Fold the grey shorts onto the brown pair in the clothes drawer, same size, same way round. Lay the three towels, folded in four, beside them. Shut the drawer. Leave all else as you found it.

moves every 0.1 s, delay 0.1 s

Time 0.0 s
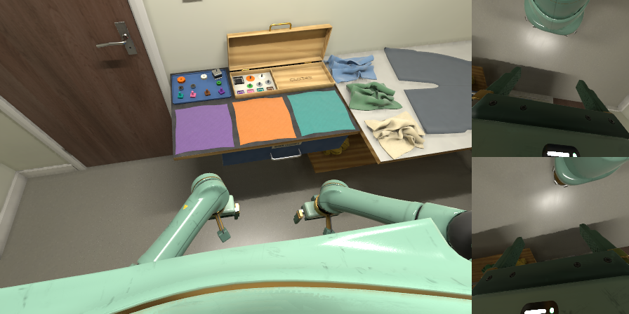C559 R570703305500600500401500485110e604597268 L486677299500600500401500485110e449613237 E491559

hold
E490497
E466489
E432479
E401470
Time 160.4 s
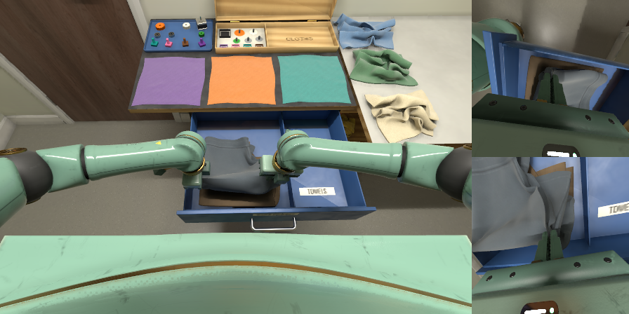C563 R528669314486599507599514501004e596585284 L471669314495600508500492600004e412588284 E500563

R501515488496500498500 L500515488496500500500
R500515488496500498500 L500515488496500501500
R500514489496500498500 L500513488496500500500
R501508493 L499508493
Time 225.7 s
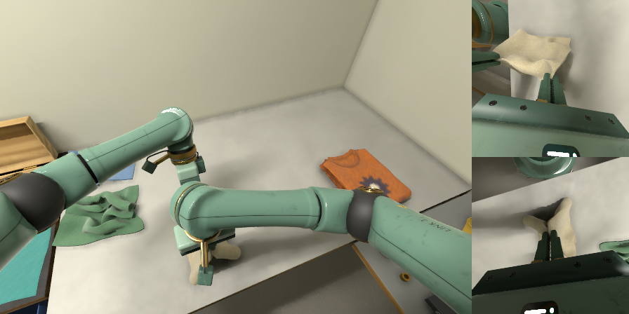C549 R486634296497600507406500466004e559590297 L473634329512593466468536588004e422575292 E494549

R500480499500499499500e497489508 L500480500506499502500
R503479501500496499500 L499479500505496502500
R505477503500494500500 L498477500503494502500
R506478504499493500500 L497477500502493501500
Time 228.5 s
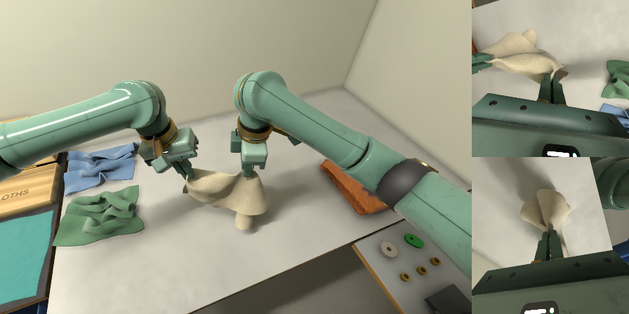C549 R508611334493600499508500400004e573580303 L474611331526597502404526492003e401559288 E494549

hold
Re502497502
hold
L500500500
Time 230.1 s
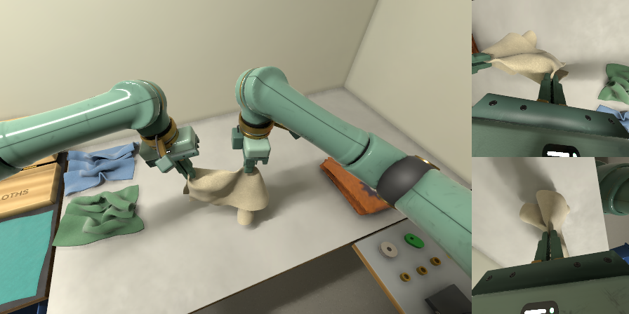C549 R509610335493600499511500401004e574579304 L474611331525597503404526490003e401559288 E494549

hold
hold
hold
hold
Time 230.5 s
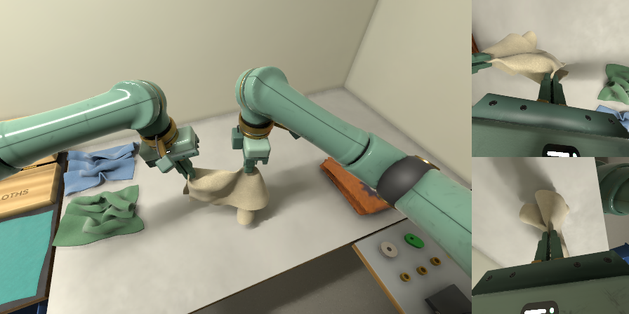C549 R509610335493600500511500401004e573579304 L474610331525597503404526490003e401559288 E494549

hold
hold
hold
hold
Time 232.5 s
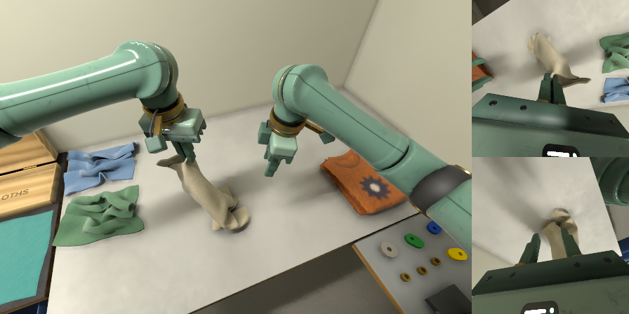C549 R523608335485599504491502400042e588580298 L475595333512599506404510527003e407547294 E494549

R517500498500508503500 L500483507504513506500
R516501498500507502500 L501483507503513506500
R515501498501507502500 L501483508503513506500
R515502496501507503500 L500484509504514505500
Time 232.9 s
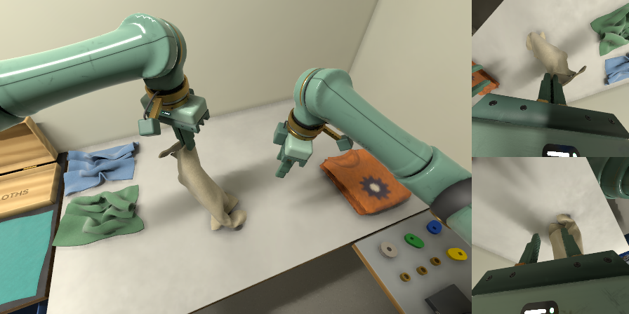C549 R530609335482598506479503402042e596581294 L476588337504600509411500545003e411542296 E494549

R515502496501507503500 L500485509504513505500
R515504496500507503500e512507486 L500484510504513506500
R514505496500507503500 L500485511504513506500
R514505495501507502500 L499486513504513506500
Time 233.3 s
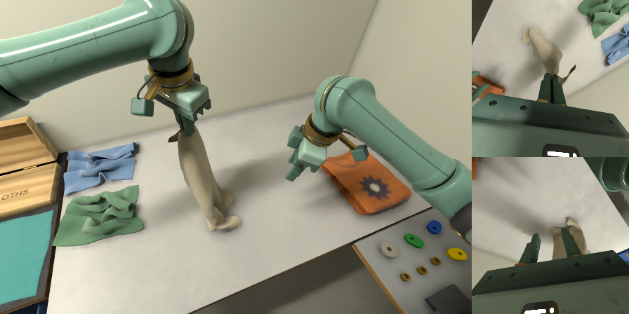C549 R536610333478597509469502405042e602584288 L475581341498599514422490562003e414538298 E494549

R514505494501507502500 L499486513504513506500
R513506494501507503500 L499487513504513506500
R513507494501507503500 L499487515504513506500
R513508493501507503500 L499488516504513505500
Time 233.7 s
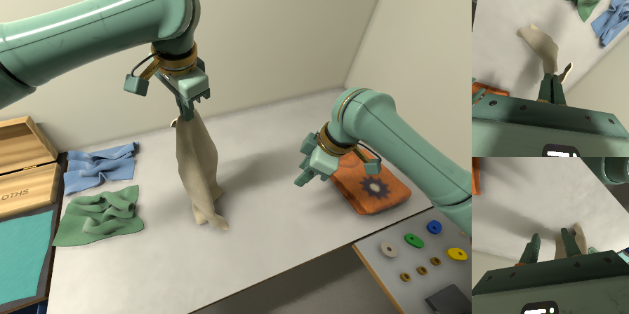C549 R542613331475596513458502409042e608586280 L475575348493598520437480575003e419535299 E494549

R512508493500507503500 L499488516504513505500
R512509492500507503500 L499489517504513506500
R512510492501507502500 L498489519504513506500
R512510491501507502500e508506478 L498490519504513506500e510506503
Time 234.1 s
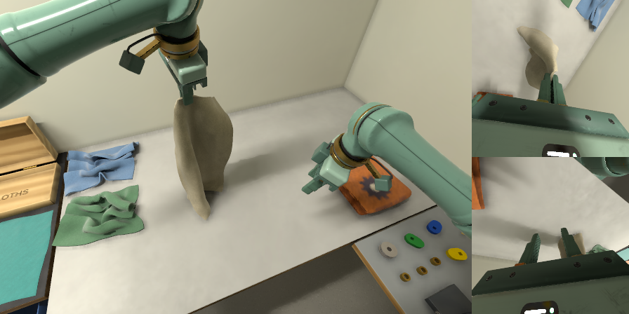C549 R548617328473595517449501414042e613587272 L475571355490596527455472584003e423535300 E494549

R511510491501507503500 L498491519504513506500
R507508493500505502500 L499493514503509504500
L499497505502504502500
hold
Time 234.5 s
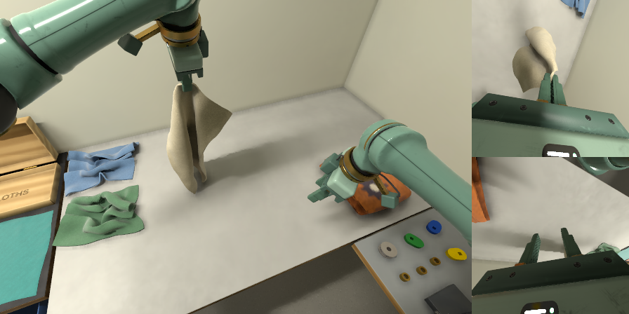C549 R551621325472594519443500418042e615589266 L474568361487594532468466588003e426537301 E494549

hold
hold
hold
L501499500
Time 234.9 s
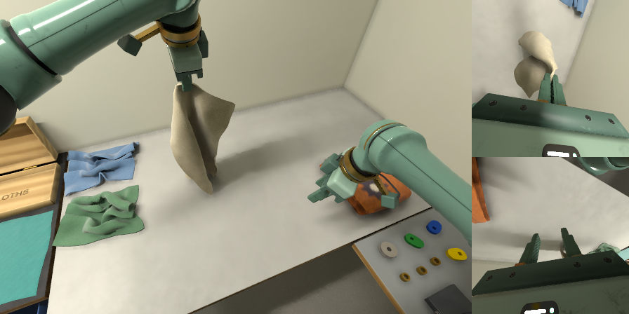C549 R551621325472594519443500418042e615589266 L474568361488594532468466588003e425537301 E494549

R500500500 L501498500
hold
hold
hold
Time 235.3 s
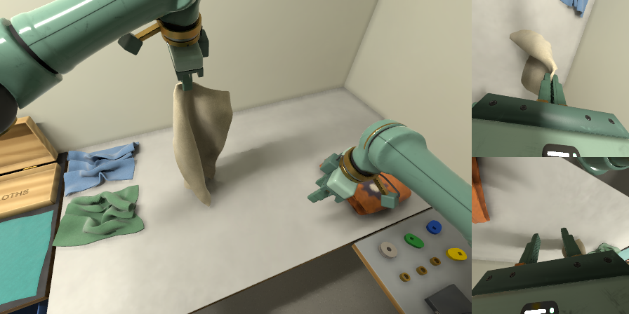C549 R551621325472594519443500418042e615589266 L474568361488594532468466588003e426537301 E494549

hold
hold
hold
hold
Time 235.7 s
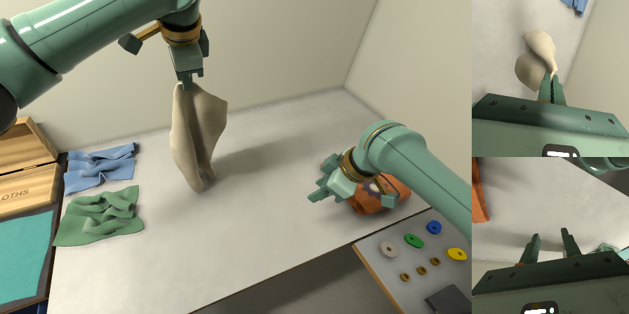C549 R551621325472594519443500418042e615589266 L474568361488594532468466588003e426537301 E494549

hold
hold
hold
hold
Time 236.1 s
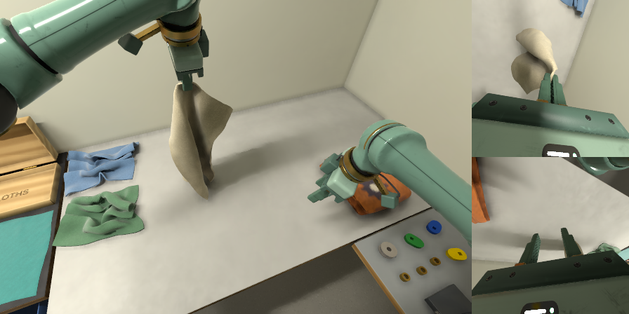C549 R551621325472594519443500418042e615589266 L474568361488594532468466588003e426537301 E494549

hold
hold
hold
hold
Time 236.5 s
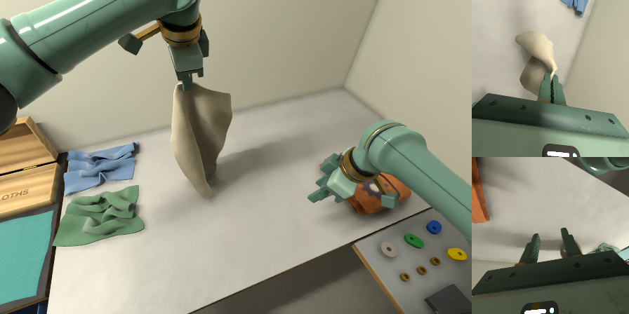C549 R551621325472594519443500418042e615589266 L474568361488594532468466588003e426537301 E494549

hold
hold
L504497479498501499500
L508495458496501498500
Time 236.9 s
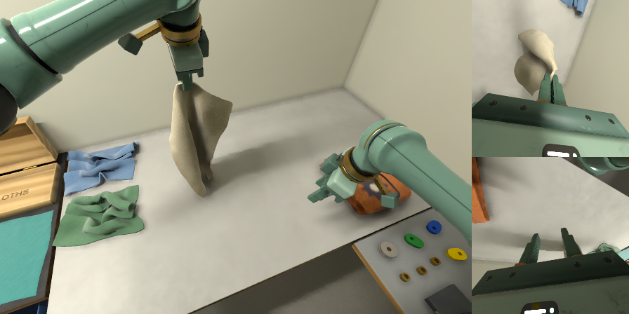C549 R551621325472594519443500418042e615589265 L475568358489594531468467589003e424536301 E494549

L508494451495500498500
L508495453494500498500
L509496456494500499500
L508498459494500499500
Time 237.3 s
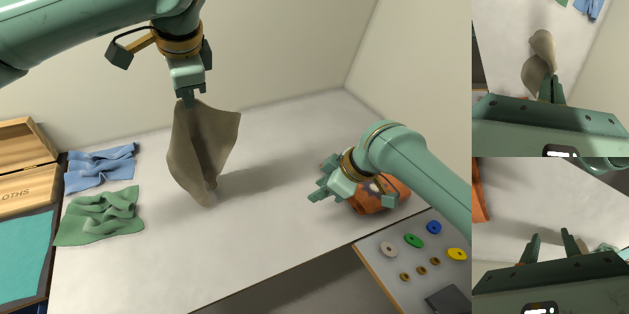C549 R551621325472594519443500418042e615589266 L479566338491596526468473591003e418529299 E494549

L508498460494500498500e496489497
R500499499 L507499461494500498500e497492498
L507500464494500498500
L507501466494500498500
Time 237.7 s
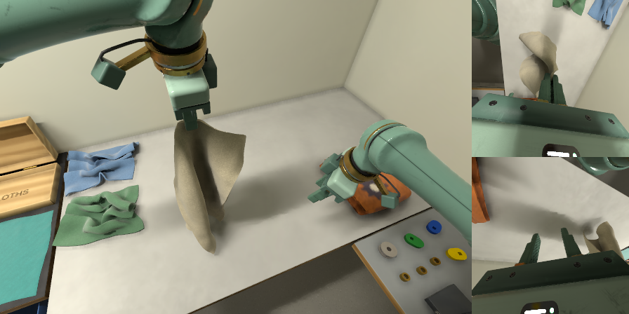C549 R551620325472594519443500418042e615589266 L482566322494598518467481592003e416525297 E494549

L507502469494500498500
L506503471494500499500
L505504472494500498500
L505504475494500498500e500504501
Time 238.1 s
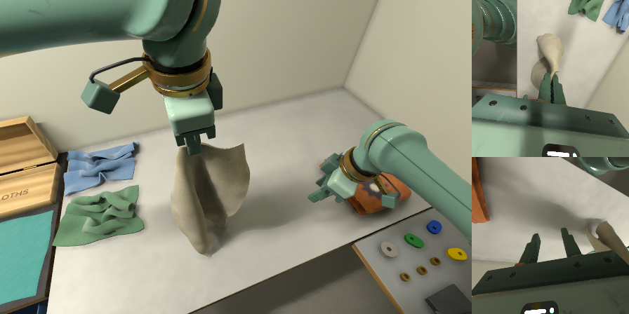C549 R551620325472594519443500418042e615589266 L485567309496599511467489594003e416522297 E494549

L505505477494500498500
L505507479495500498500
L504508482495500498500
L504509485495500499500
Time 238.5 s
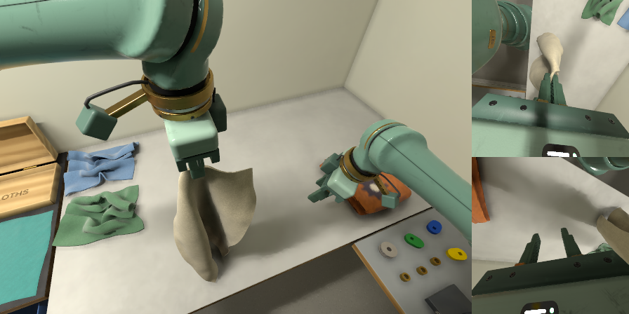C549 R551620325472594519443500418042e615589266 L487570301499600503466496594003e416525297 E494549

L501513493496500499500
L498518502
L497520507
L497520509
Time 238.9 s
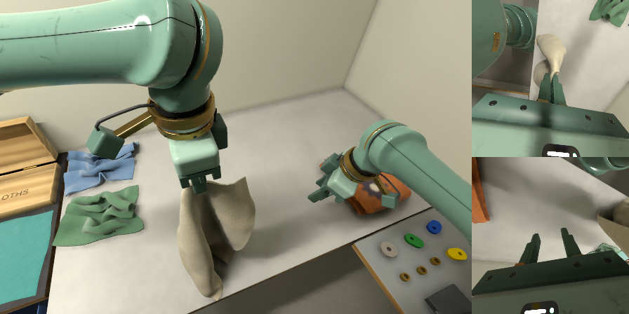C549 R551620325472594519443500418042e615589266 L487578300500600500466500594003e415531298 E494549

L495520513501500500500
L493521518e494523499
L493521520502500500500e496524499
L493521520502500501500e498522499
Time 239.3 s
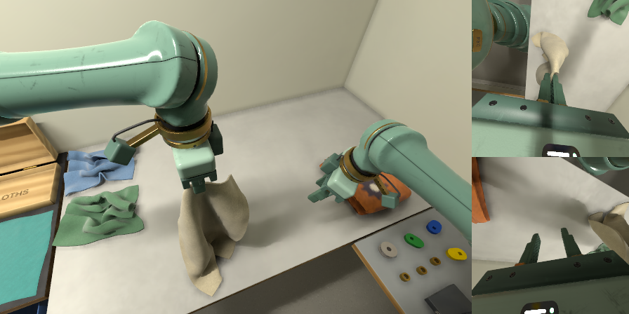C549 R551620325472594519443500418042e615589266 L484588308499600501466498594003e414540298 E494549

L493521519502500501500
L492522519
L492522519502500500500
L492522520
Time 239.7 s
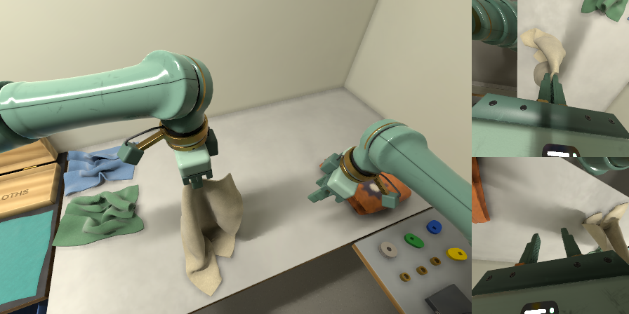C549 R551620325472594519443500418042e615589266 L481596316499600503466497594003e412549297 E494549

L493521520502500501500
L493521519503500501500
L494522519
L493521519502500500500
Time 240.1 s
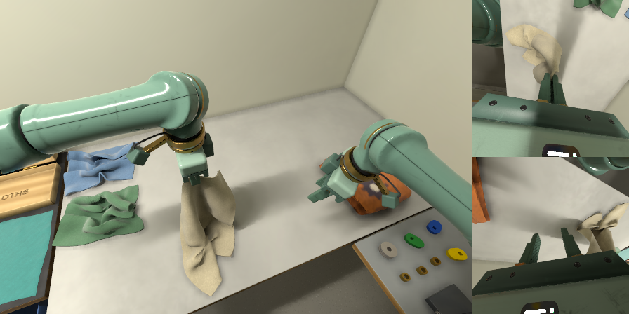C549 R551620325472594519443500418042e615589266 L478606325497600505466494594003e412557295 E494549

L493521520502500500500
L493521520502500500500
L493521519502500501500e505519495
L493521519503500501500e505518495
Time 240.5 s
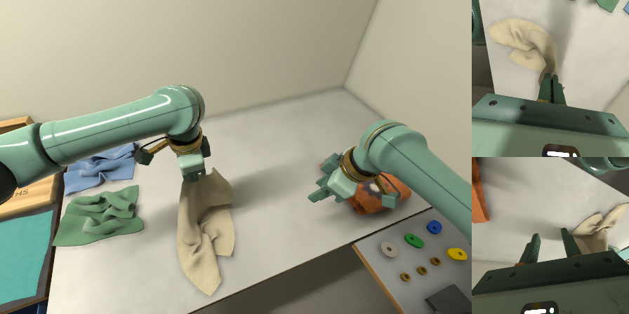C549 R551620325472594519443500418042e615589266 L475616334496600507466492594003e414564293 E494549

L494521520
L494521520502500500500
L493521520503500500500
L493521520
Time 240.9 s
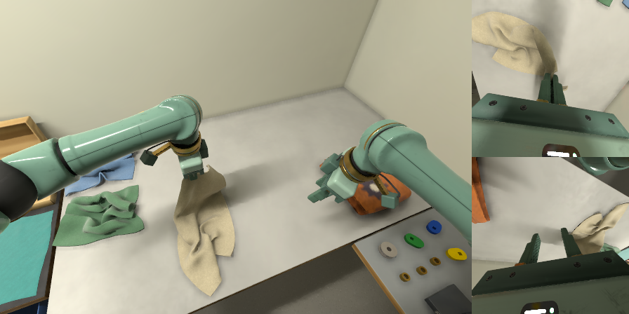C549 R551621325472594519443500418042e615589266 L471626342496599510466489594003e417570292 E494549

L494521520502500500500
L494521520503500500500
L493521520
L493520520503500500500
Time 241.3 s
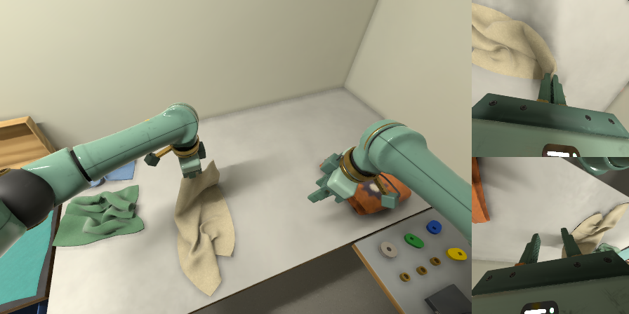C549 R551621325472594519443500418042e615589266 L468635351495599512466487593003e421574292 E494549

L494521520503500501500
L494521520503500501500
L494520520
L494518519503500500500
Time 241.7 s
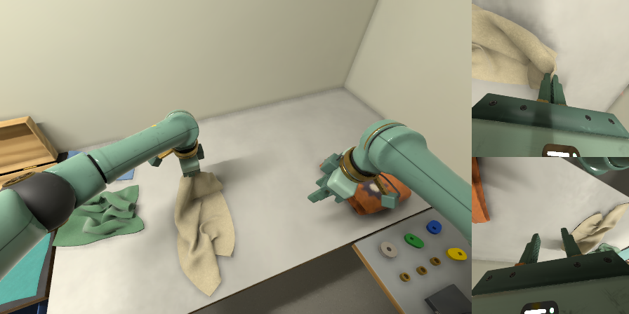C549 R551621325472594519443500418042e615589266 L465645359494599514466485593003e429576292 E494549

L496511512
L499503505
hold
hold
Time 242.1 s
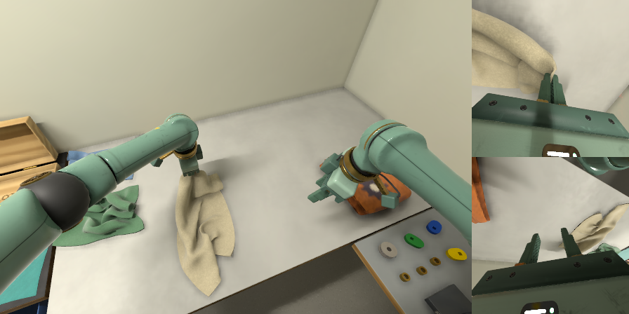C549 R551621325472594519443500418042e615589266 L464648363494599516467483593003e432577293 E494549

L501499500
hold
L501499500
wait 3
L498504503503500501500
L495509506505500502500
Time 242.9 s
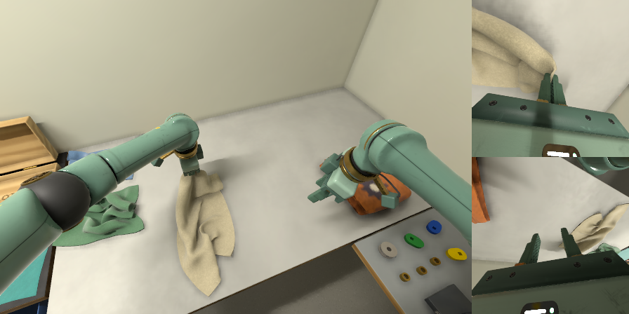C549 R551621325472594519443500418042e615589266 L464648363494598516467483593003e433577293 E494549

L494512507506500502500
L495510507506500502533
L497506504
hold
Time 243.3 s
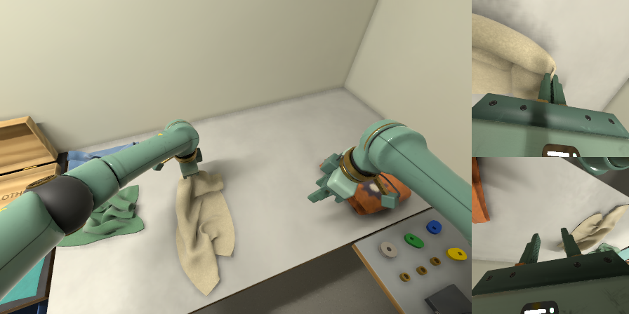C549 R551621325472594519443500418042e615589266 L462653366491597524467475591024e434578292 E494549

hold
hold
hold
L500497499500499500500
L498488497500493499500
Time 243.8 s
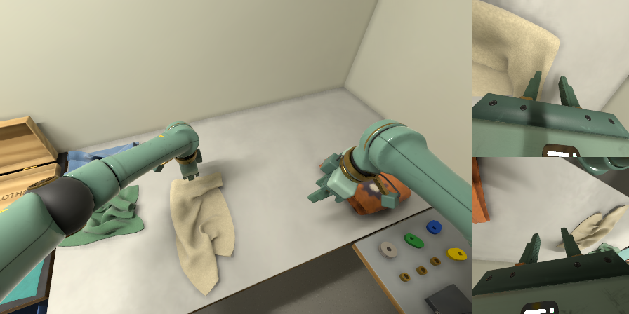C549 R551621325472594519443500418042e615589266 L462653366491597524467474591036e433578292 E494549

L495478495500487498500
L494474492500484497500
R497500499500501500500 L494476488500483497500
R486503494499505500500 L493479485500483498500
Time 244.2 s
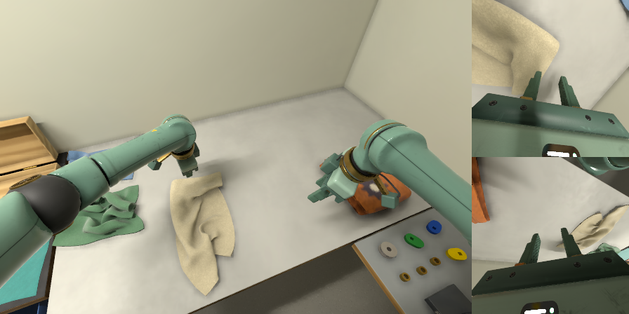C549 R550621325472594519442499418042e615589266 L460643362490597523447475581036e425577291 E494549

R473507490498509499500 L492481482499483497500
R467508488498511499500 L492483479499483497500
R467509488498511499494e475516511 L491485477499483497500e478496494
R469509489498511499500e473516510 L492487474499483497500e477496493
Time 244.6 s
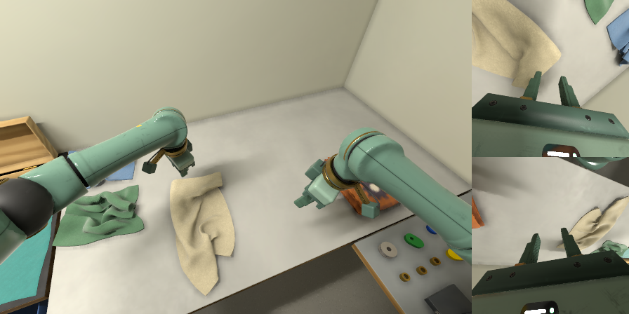C549 R539624321476595520432498427039e607595270 L457636355489597520429478567036e415576289 E494549

R470509489497511499500e473514509 L492489472499483498500
R471510489497511499500 L491492470499483498500
R473511490497511499500 L491493469499483497500
R474511491497511499500 L492495468499483497500
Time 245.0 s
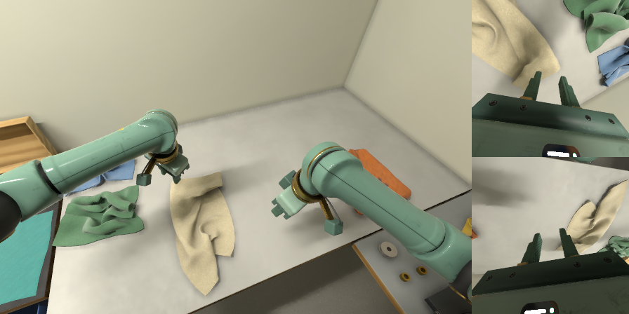C549 R526628317481596520421497439036e595600273 L453632343488598517414481547036e405575284 E494549

R475511491498511499500 L492496467499483497500
R477511491498511499500 L493498466499483497500
R478511491497511499500 L493499465499483497500
R479512492497511499500 L494501464499483498500
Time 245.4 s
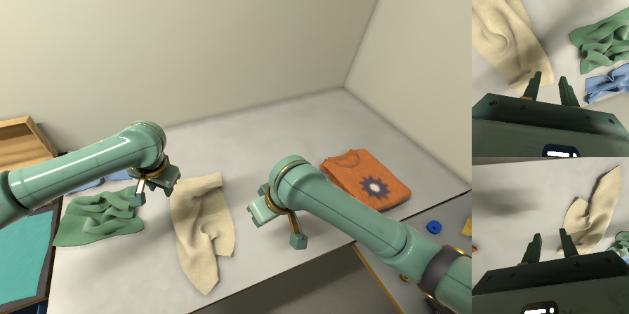C549 R516633313486597518412496453036e585604275 L450630329489598515404486524036e397574278 E494549

R480512493498511499500 L495503464499483498500
R482513493498511499500 L495504465499483497500
R483513493497511499500 L496505465499483497500
R484513493497510499500 L498506466499483497500
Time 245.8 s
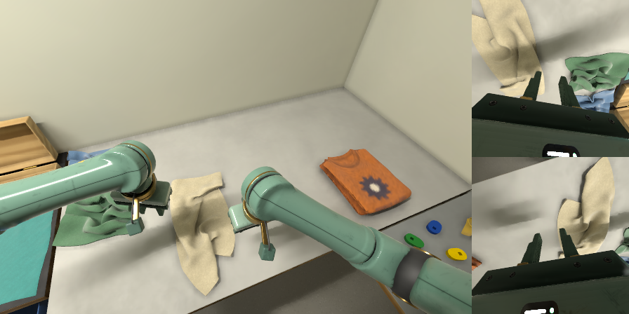C549 R508639310491598516405496469036e575607274 L448631314490599512401490499036e390574272 E494549

R486514494498510499500 L499507466499483497500
R487514495498511499500 L500508467499483497500
R488514495497511499500 L501509469499483498500
R489515496497511499500 L502510470499484498500
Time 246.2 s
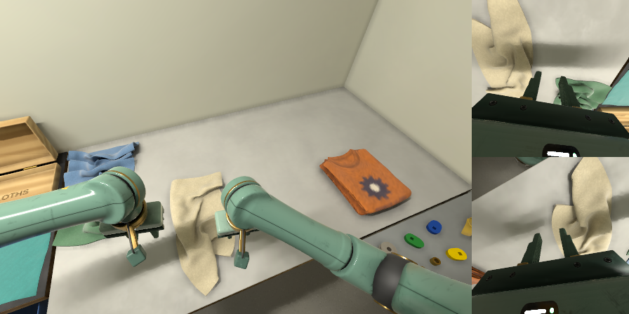C549 R501645308495599514401497485036e567609272 L447635300491599509404494474036e386576266 E494549

R490515496497511499500 L504511471500484497500
R492515497498511499500 L506511473500484497500
R493516497498511499500 L507513474499483497500
R494516498498511499500 L509513477499483497500
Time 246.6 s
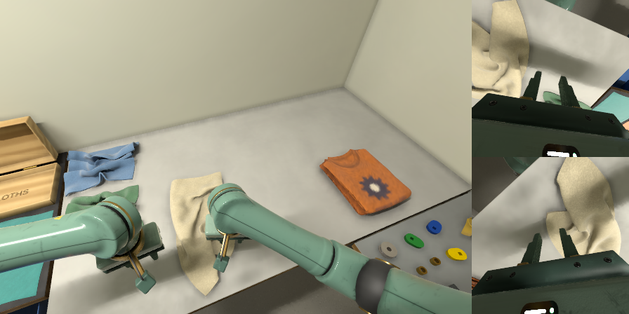C549 R497652306499600510400499502036e562610270 L449640288493600506413497451036e385579261 E494549

R495515498498510500500 L510512481500485498500
R498509499498506500500 L507508489500491499500
R500503499 L503503495500497499500
hold
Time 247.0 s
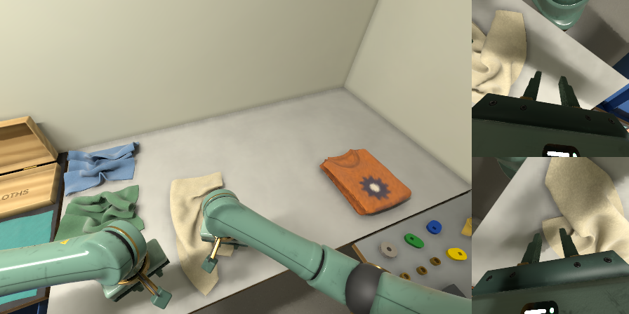C549 R496658306501600506401500514036e559611269 L453644281495600505423500436036e386583259 E494549

L500499500
R500500500
R499504500
R499509501
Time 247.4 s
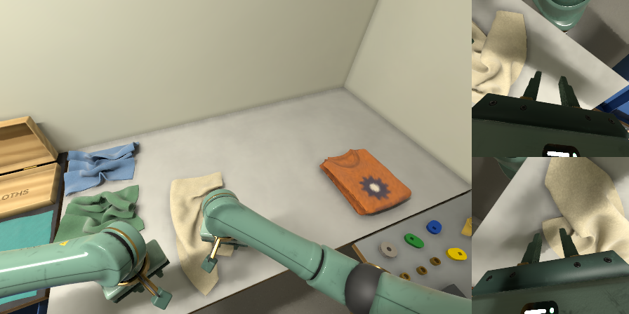C549 R496658306501600507401500514036e559611269 L453644281496600505423500436036e386583259 E494549

R498511501
R498511500
R498511500
R499511500
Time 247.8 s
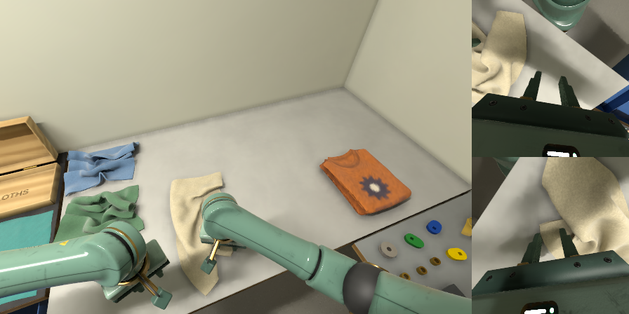C549 R495663306501600507401500514036e558611269 L453644281496600505423500436036e386583259 E494549

hold
hold
R500502499
hold
R500501499500500500494
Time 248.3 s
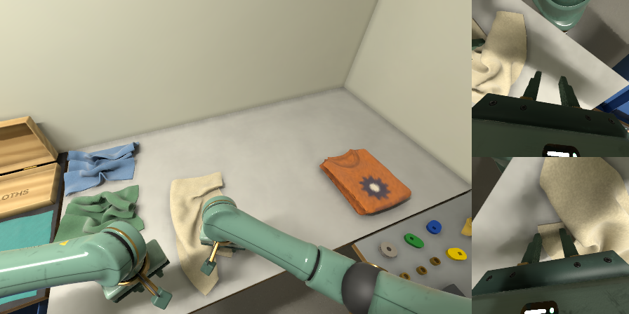C549 R494665306501600507401500513036e558611269 L453644282496600505423500436036e386583259 E494549

hold
hold
hold
R501501500500500500494
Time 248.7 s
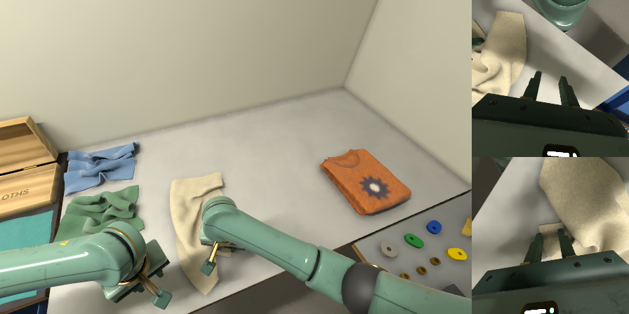C549 R494665306501600507401500513030e558611269 L453644282496600505423500436036e386583259 E494549

hold
hold
R501501499500501500495
hold
